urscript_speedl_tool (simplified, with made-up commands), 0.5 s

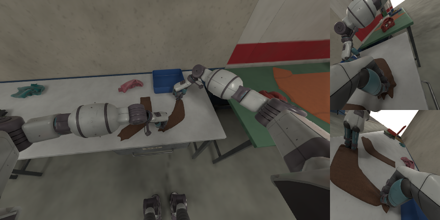R 109 658 594, -1 100 0, -100 -1 0, 0, tips 22 49 154, 31 64 155, 7 61 154. L -22 659 337, 2 100 1, -83 2 -56, 0, tips 19 -53 153, 30 -60 154, 4 -64 155. Base. Head -6 54. Camera 1485, 0 81 58, 100 0 0

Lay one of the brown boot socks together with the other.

right: speedl(in_tool([0.004, 0.040, -0.062, 0.00, 0.00, -0.02]), a=5)
right: rq_move(255)
right: set_thumb([0.000, 0.000, 0.000])
right: set_index([0.000, 0.000, 0.000])
right: set_middle([0.000, 0.000, 0.000])
left: speedl(in_tool([-0.014, 0.028, -0.064, -0.01, 0.01, -0.02]), a=5)
left: rq_move(255)
left: set_thumb([0.000, 0.000, 0.000])
left: set_index([0.001, 0.002, 0.000])
left: set_middle([0.000, 0.000, 0.000])
set_base([0.000, 0.000, 0.000])
set_head([0.00, 0.00])
